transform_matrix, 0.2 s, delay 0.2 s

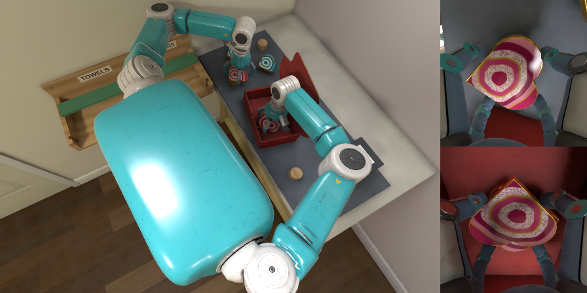R 408 79 33, 0 0 -100, -43 90 0, 75, tips 0 -46 123, 44 0 123, 0 42 123, -42 0 123. L 421 326 56, 0 0 -100, 60 80 0, 73, tips 0 45 123, 44 0 123, 0 -42 123, -43 0 123. Base. Camera 5 -165 830, 20 31 -93, 84 -54 1
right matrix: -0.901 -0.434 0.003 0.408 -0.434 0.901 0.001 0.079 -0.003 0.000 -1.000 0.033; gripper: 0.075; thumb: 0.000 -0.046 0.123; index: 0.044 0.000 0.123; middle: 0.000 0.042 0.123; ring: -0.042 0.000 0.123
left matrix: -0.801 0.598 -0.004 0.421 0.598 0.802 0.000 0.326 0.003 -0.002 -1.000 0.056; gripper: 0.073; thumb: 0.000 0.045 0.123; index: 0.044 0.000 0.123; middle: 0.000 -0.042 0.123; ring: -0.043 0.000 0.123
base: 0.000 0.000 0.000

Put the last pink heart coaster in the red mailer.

right matrix: -0.900 -0.434 0.033 0.408 -0.434 0.901 0.020 0.080 -0.038 0.003 -0.999 0.049; gripper: 0.085; thumb: 0.000 -0.051 0.123; index: 0.050 0.000 0.123; middle: 0.000 0.049 0.123; ring: -0.049 0.000 0.123
left matrix: -0.747 0.662 0.058 0.417 0.656 0.748 -0.099 0.282 -0.109 -0.036 -0.993 0.112; gripper: 0.058; thumb: 0.000 0.033 0.121; index: 0.025 0.000 0.120; middle: 0.000 -0.023 0.119; ring: -0.026 0.000 0.120
